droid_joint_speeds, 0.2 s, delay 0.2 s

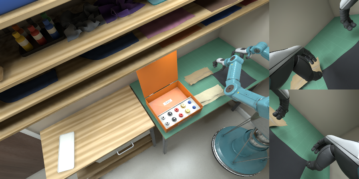R joints 36 12 -21 77 12 -65 14, 599 -196 85, 2 0 -100, 100 8 2, 39, tips 15 20 124, 21 74 126, 4 74 125. L joints 50 -4 -54 60 2 -69 57, 585 -7 86, 3 0 -100, -100 -8 -3, 39, tips 15 -20 124, 21 -74 125, 4 -74 125. Torso joints 367. Base. Camera 1 839 1178, 55 -9 -83, -38 -91 -16

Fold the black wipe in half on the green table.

[-0.05, 0.04, 0.02, 0.09, 0.02, -0.02, 0.00, 0.60, 0.000, 0.000, 0.000, 0.000, 0.000, 0.000, 0.000, 0.000, 0.000, -0.02, 0.00, -0.02, 0.07, -0.03, -0.06, 0.02, 0.59, 0.000, 0.000, 0.000, 0.000, 0.000, 0.000, 0.000, 0.000, 0.000, 0.000, 0.009, 0.008, 0.01]
